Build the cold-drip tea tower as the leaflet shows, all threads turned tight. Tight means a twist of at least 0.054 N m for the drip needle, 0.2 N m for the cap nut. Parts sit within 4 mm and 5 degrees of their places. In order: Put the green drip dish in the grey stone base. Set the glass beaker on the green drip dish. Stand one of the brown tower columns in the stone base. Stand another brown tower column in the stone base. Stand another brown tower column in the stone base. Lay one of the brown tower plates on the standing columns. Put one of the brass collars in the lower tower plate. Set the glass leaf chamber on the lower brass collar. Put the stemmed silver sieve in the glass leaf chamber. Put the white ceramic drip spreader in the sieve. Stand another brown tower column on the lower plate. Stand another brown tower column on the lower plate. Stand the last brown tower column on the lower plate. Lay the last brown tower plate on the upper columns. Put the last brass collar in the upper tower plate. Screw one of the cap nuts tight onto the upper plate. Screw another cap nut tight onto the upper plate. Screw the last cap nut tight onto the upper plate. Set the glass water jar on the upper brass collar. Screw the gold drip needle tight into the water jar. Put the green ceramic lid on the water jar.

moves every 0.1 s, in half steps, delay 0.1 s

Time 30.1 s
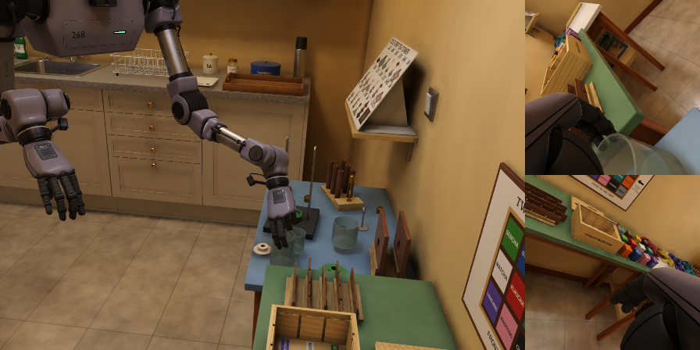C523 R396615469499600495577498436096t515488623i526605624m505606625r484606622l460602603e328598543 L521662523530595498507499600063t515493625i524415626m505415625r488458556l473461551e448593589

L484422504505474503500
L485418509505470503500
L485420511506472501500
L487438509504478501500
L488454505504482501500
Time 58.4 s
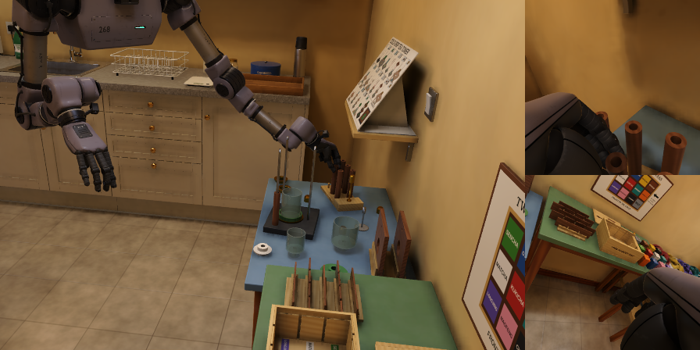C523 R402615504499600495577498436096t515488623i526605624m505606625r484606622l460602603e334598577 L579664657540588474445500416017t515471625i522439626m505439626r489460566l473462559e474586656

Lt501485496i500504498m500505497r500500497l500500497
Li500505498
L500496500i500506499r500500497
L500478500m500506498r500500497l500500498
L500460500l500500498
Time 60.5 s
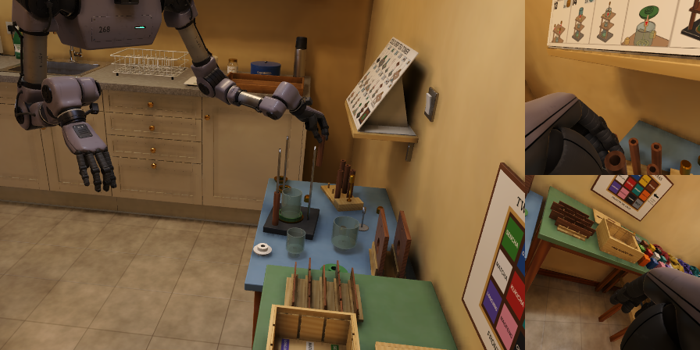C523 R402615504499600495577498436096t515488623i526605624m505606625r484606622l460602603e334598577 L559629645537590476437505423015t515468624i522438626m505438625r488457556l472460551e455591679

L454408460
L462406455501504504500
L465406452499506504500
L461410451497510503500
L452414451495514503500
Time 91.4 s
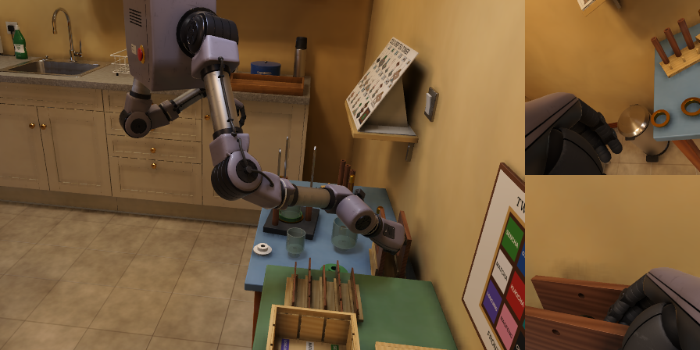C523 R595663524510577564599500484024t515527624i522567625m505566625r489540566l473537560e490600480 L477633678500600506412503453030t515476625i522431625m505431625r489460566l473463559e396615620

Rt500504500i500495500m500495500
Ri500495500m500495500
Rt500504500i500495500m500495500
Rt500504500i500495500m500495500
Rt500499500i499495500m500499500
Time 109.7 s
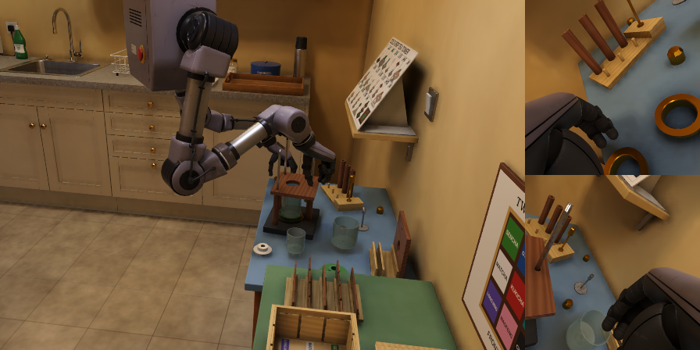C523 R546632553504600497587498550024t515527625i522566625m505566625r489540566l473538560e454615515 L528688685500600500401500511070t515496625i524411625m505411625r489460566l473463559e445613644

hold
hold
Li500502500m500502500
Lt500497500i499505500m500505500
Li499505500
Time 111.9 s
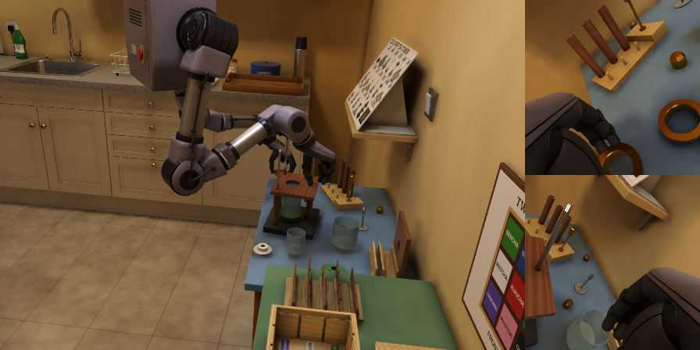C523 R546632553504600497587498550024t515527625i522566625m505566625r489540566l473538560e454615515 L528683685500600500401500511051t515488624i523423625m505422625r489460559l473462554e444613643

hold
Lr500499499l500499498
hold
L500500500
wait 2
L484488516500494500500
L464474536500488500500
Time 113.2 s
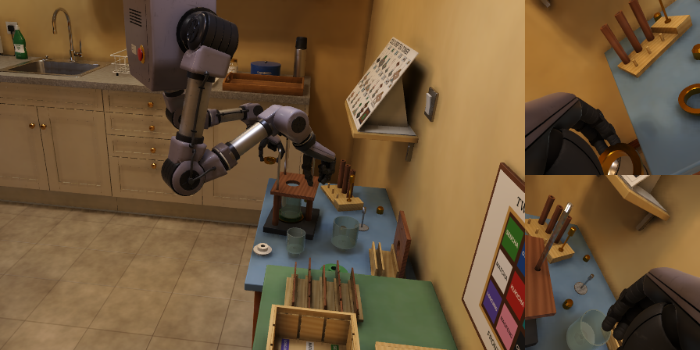C523 R546632553504600497587498550024t515527625i522566625m505566625r489540566l473538560e454615515 L515673698500600500400500496051t515489624i523423625m505422625r488458556l472461551e429615649

L436442566498492500500
L439444563498494500500
L438444565
L438444565
L443446562
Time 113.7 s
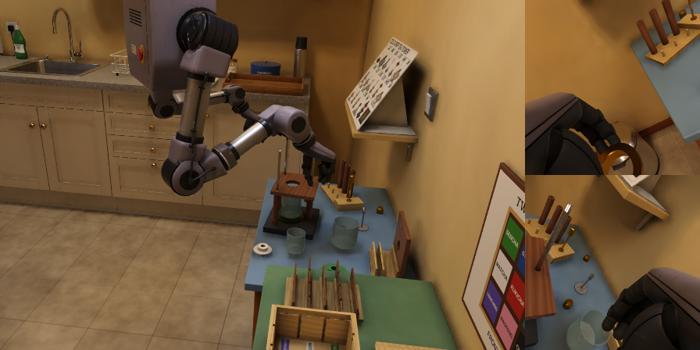C523 R546632553504600497587498550024t515527625i522566625m505566625r489540566l473538560e454615515 L498657716501600499401501489051t515488624i523423625m505422625r488458556l472461551e409609666

L456456551
L468466537
L485484519
hold
hold
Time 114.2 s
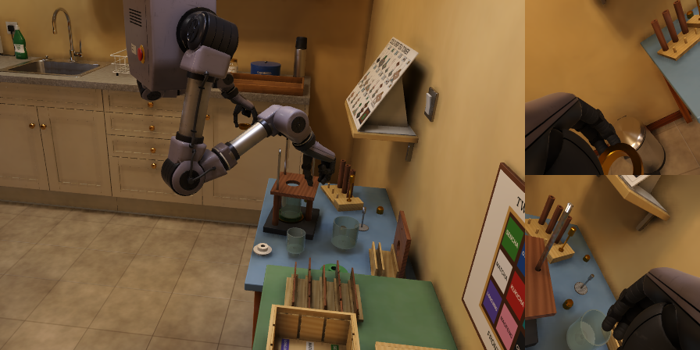C523 R546633554504600497587498550024t515527625i522566625m505566625r489540566l473538560e454615515 L487647728501600499401501489051t515489624i523423625m505422625r488458556l472461551e397598680

hold
hold
Lt502485499r500499499l500499500 B497496498
B492489494
B486481490
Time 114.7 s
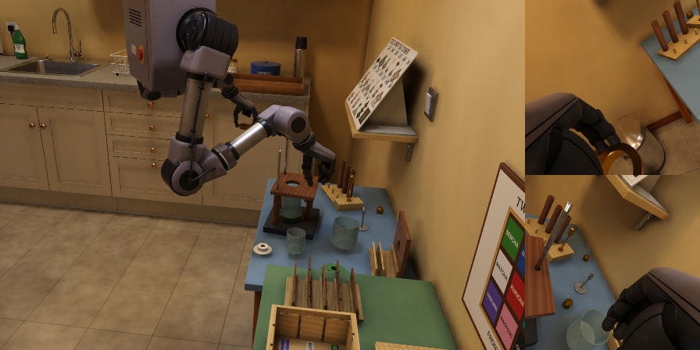C523 R546632552504600497587498550024t515527625i522566625m505566625r489540566l473538560e454615514 L488647727501600499401501490051t515489624i523423625m505423625r488458556l472460551e397598679

B481473486
B476467483
B471460479
L499500498 B467454476
B464451474
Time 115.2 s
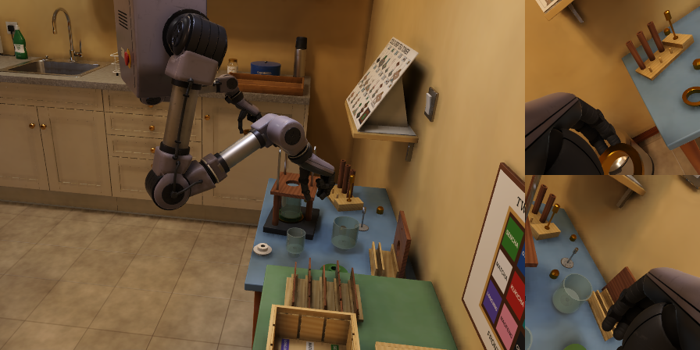C523 R542632529504600497589498545024t515527625i522566625m505566625r489540566l473538560e448615495 L494647706501600499400501495051t516489625i523423625m505423625r488457555l472460551e401598663

B462448473
B460446471
B458444470
B458444470
B460445471
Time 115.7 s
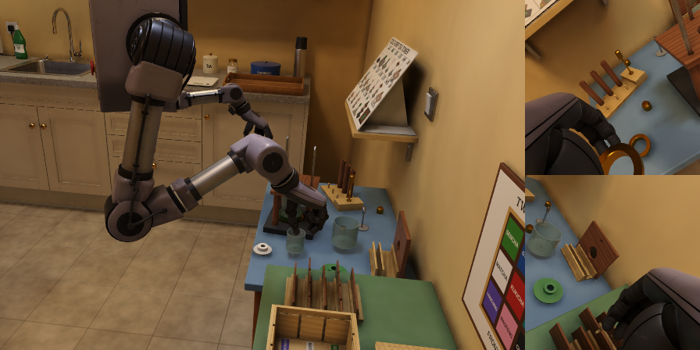C523 R529632478504600496594498534024t515527625i522566625m505566625r489540566l473538560e434615459 L502647659500600499400501506051t516489625i523423625m505423625r488457555l472460551e404598632

B461447472
B464451474
B467455476
B471460479
B475465482
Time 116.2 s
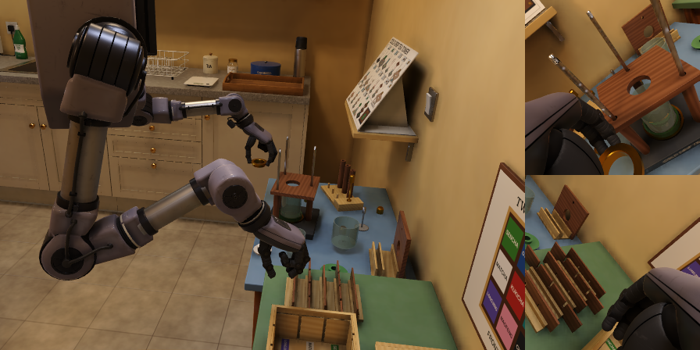C523 R514632437503600496597498525024t515527625i522566625m505566625r489540566l473538560e417615426 L505647620500600499401500516051t516489625i523423625m505423625r488457555l472460551e405598601

B480472486
B485479489
B491487493
hold
hold
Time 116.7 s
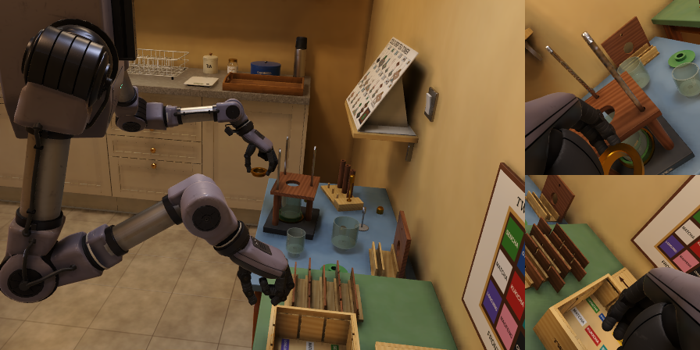C523 R506632418503600496598498521024t515527625i522566625m505566625r489540566l473538560e407615411 L504647602500600499402501520051t516489625i523423625m505423625r488457555l472460551e404598585

hold
hold
hold
hold
Lt500484498m500507499
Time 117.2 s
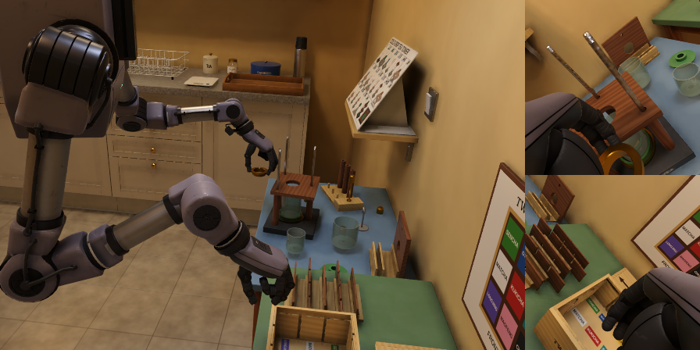C523 R507632419503600496598498521024t515527625i522566625m505566625r489540566l473538560e407615411 L505647603500600499402501520051t516489625i523423625m505423625r488457555l472460551e404598585

hold
hold
L508478494498492501500
L517462490497486503500
L540468489500486502500
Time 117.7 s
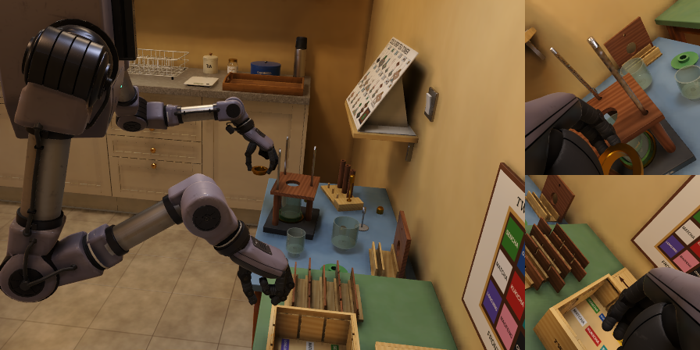C523 R506633419503600496598498521024t515527625i522566625m505566625r489540566l473538560e407615411 L506644602500600498401500517051t515489624i523423625m505422626r488457555l472460551e404598585

L560490490500490502500
L573510489500494500500
L574522492
L570530493
L566528492
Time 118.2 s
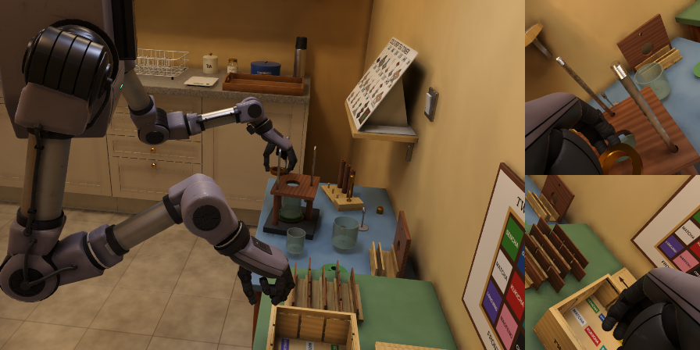C523 R507632419503600496598498521024t515527625i522566625m505566625r489540566l473538560e407615411 L522645599499600497401499510051t514489624i523423625m505422626r488457555l472460551e422604575

L555522493
L540518496
L523510498t502484499m500508498
hold
hold
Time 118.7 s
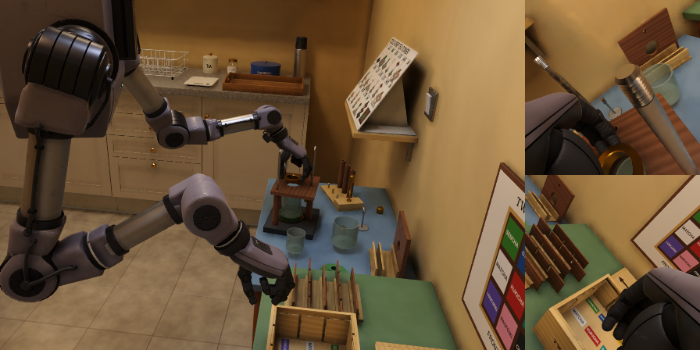C523 R507632419503600496598498521024t515527625i522566625m505566625r489540566l473538560e407615411 L533650598499600497401499511051t515489625i523423625m505423626r488457555l472460551e437604568

hold
hold
hold
L500500502
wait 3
L502504500
L502508499
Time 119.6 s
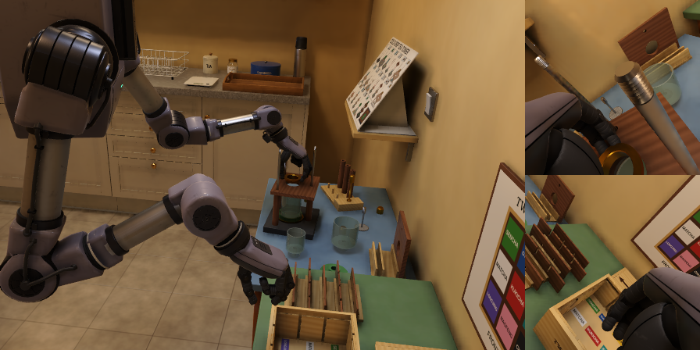C523 R507632419503600496598498521024t515527625i522566625m505566625r489540566l473538560e407615411 L533650598499600498401499510051t515489625i523423625m505423626r488457555l472460551e437604568

L503512497
L500512498
hold
L500502502
hold
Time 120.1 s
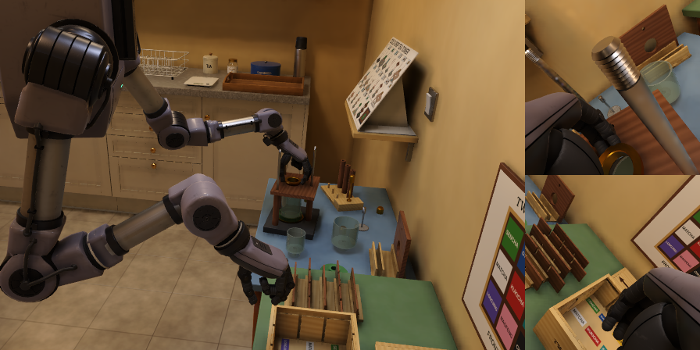C523 R507632419503600496598498521024t515527625i522566625m505566625r489540566l473538560e407615411 L533652598499600497401500511051t515489625i523423625m505423625r488457555l472460551e438604567

hold
Lt502488499i500506499m500506499
Lt500496500i500502500m500502500
Lt499500500i500499500m500499500
Lt499501500
Li500499500m500499500
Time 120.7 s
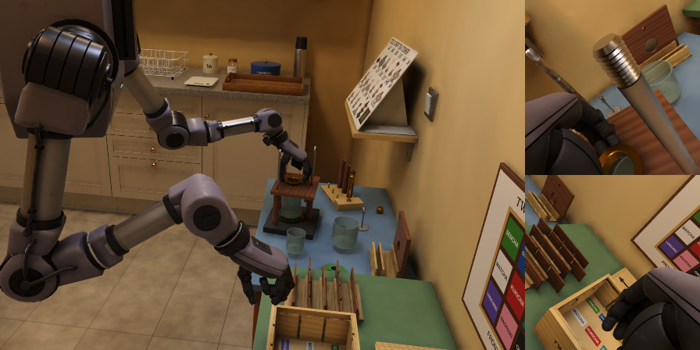C523 R507632419503600496598498521024t515527625i522566625m505566625r489540566l473538560e407615411 L533652598499600498401500510053t515490625i523422625m505422625r488457555l472460551e438604567

Lt500501500i500499500m500499500
Lt500503500i500497500m500496500
Lt500506500i501492500m500490500r500501503l500501502
Lt500504500i501492500m500488500r500501505l501502505
Lt500501500m500490500r500501505l501502506
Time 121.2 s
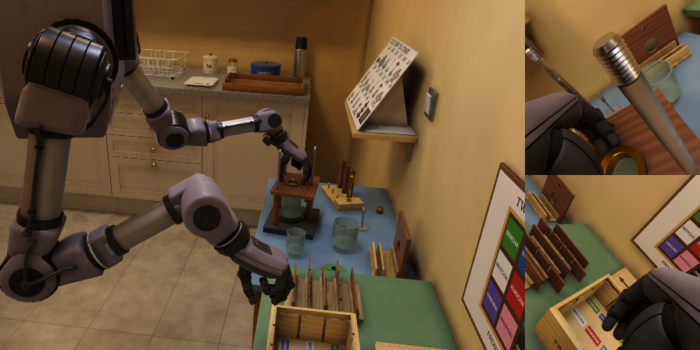C523 R507632419503600496598498521024t515527625i522566625m505566625r489540566l473538560e407615411 L533653598499600498401500510060t515493625i524418625m505418625r488457556l472460552e438604567

L500498500m500493500r500501505l500501505
L496476499t500499500m500497500r500501505l500500503
L489452501m500501500r500501505l500500502
L459446506m500504500
L429454511m500504500
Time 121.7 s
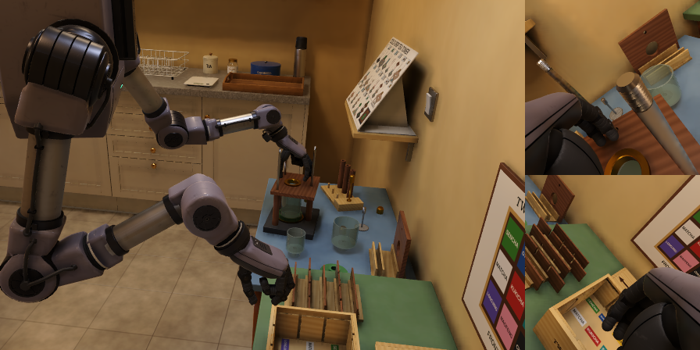C523 R507632419503600496598498521024t515527625i522566625m505566625r489540566l473538560e407615411 L532647598499600498401500510069t515494625i524413625m505408625r489459564l473462559e436604568

L406458512m500503500
L403460509500500500500t500502500i500498500m500499500
L401466492503502497500
L403476468504504493500i500498500
L419488435502504490500
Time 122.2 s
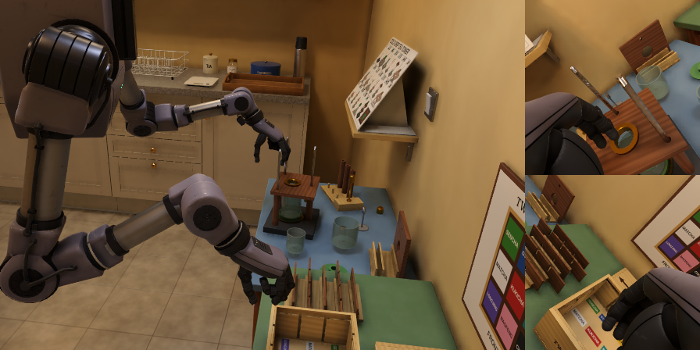C523 R507632419503600496598498521024t515527625i522566625m505566625r489540566l473538560e407615410 L510636600501600500401501510069t515496625i524411625m505411625r489460566l473462559e408599584

L444498412502504490500
L480516400502502490500
L513532400501500494500
L540538405500502498500
L552540414498508501500
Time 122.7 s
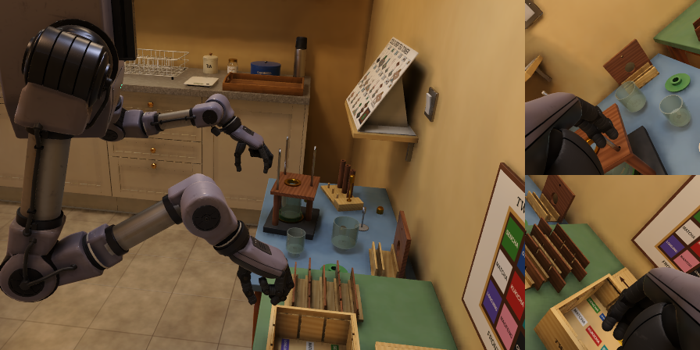C523 R506633419503600496598498521024t515527625i522566625m505566625r489540566l473538560e407615411 L499638578509600503401508513071t515496625i524410625m505410625r489460566l473462559e392606571

L562544427496514501500
L568548435496516501500
L573554446497516503500
L577560455499514506500
L578560460500514508500
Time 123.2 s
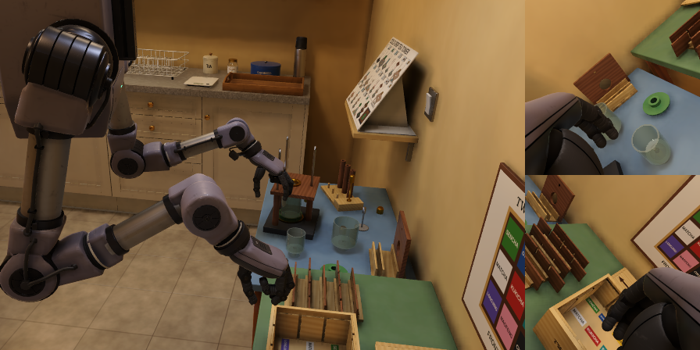C523 R507632419503600496598498521024t515527625i522566625m505566625r489540566l473538560e407615411 L516651558507600499403507524071t515496625i524410625m505410625r489460566l473462559e414617541

L575558457502516509500
L561544464502514507500
L544532472503510505500
L520516486
L505506495
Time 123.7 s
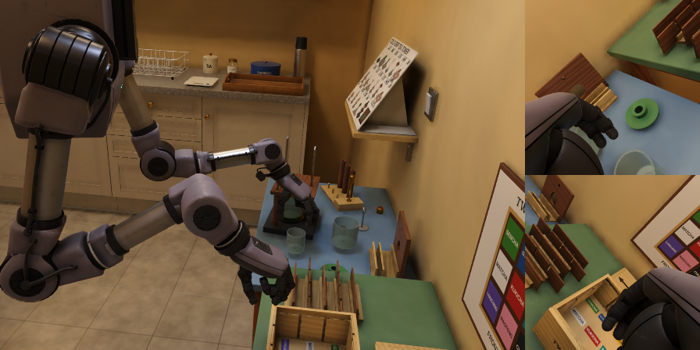C523 R507632419503600496598498521024t515527625i522566625m505566625r489540566l473538560e407615411 L533664548500600500407500536071t515496625i524410625m505410625r489460566l473462559e436614533

L500500500500500500500
hold
hold
L500526500
L500550500
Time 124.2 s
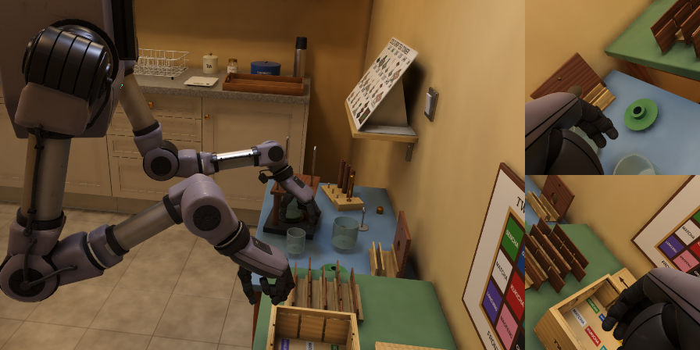C523 R507632419503600496598498521024t515527625i522566625m505566625r489540566l473538560e407615411 L534664548500600500407500536071t515496625i524410625m505410625r489460566l473462559e437613532

L498556500
L500542502
L500526502
L500508500
hold
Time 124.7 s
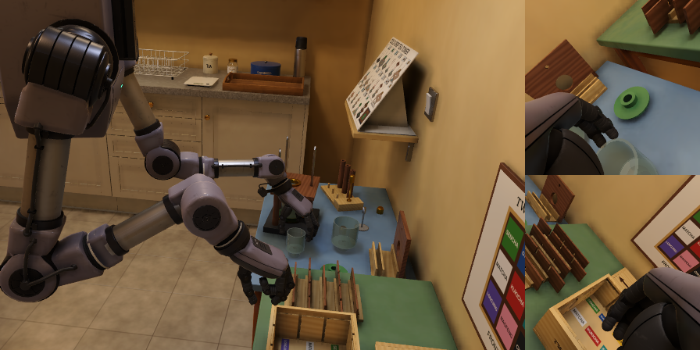C523 R507632419503600496598498521024t515527625i522566625m505566625r489540566l473538560e407615411 L534676548500600500407500536071t515496625i524410625m505410625r489460566l473462559e438613533

Li500502500m500502500
Lt500497500i500505500m500505500
hold
Li500505500m500505500
Lt500497500i500505500m500505500
Li500505500m500505500
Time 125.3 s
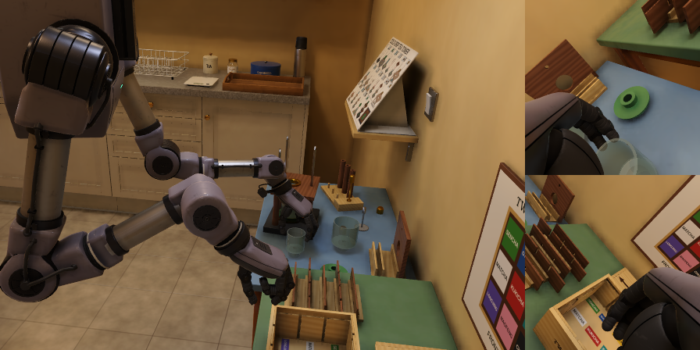C523 R507632419503600496598498521024t515527625i522566625m505566625r489540566l473538560e407615411 L534676548500600500407500536063t515494625i524415625m505415625r489460566l473462559e438613533

Lt500497500i500505500m500505500
Lt500497500i500505500m500505500
Lt500497500i500505500m500505500
Lt500501500i500501500m500501500
Lt500495500i500502500m500502500
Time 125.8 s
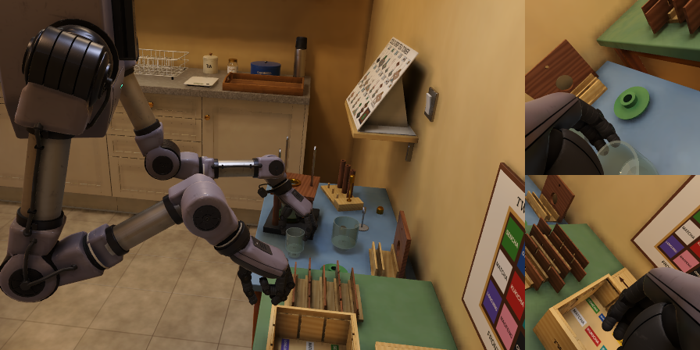C523 R507632419503600496598498521024t515527625i522566625m505566625r489540566l473538560e407615411 L534676548500600500407500536054t515491625i523422625m505422625r489460566l473462559e438613533

Lt501489499i500504499m500504499r500500497l500500498
L500498500t501484498i500506499m500506498
L500484500t501486498r500500497l500500497
L500468500t501485498i499509499m500509498r500500497
L502462500l500500498
